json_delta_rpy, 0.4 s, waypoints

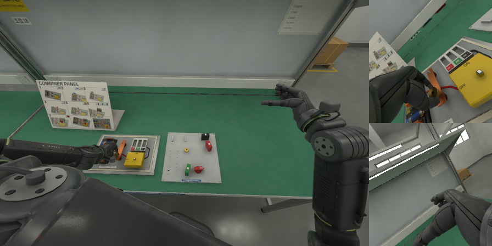R 539 -107 1281, 42 87 -26, 91 -41 9, 81, tips 13 -10 103, 18 89 104, 3 90 105, -11 90 102, -24 88 86. L 280 473 917, 0 1 -100, -91 -42 0, 11, tips 13 -23 104, 12 -56 105, 6 -38 53, -9 -36 47, -18 -35 43. Base. Camera 124 30 1546, 59 23 -77, 37 -93 0

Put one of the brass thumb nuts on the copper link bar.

{"right": {"position": {"x": -0.8, "y": 0.0, "z": 0.3}, "rotation": {"roll": 0.1, "pitch": -0.1, "yaw": 0.0}}, "left": {"position": {"x": 0.0, "y": -0.2, "z": -7.4}, "rotation": {"roll": 0.2, "pitch": 0.0, "yaw": -26.2}, "grip": 0.00, "thumb": {"thumb_x": 1.1, "thumb_y": -12.0, "thumb_z": -3.1}, "index": {"index_x": 1.6, "index_y": 11.7, "index_z": -3.1}, "middle": {"middle_x": 0.0, "middle_y": 0.0, "middle_z": -0.1}, "ring": {"ring_x": -0.3, "ring_y": 0.7, "ring_z": 0.8}, "little": {"little_x": 0.3, "little_y": 0.0, "little_z": -0.1}}, "base": {"forward": -0.1, "left": 0.0, "turn_left": 0.0}}
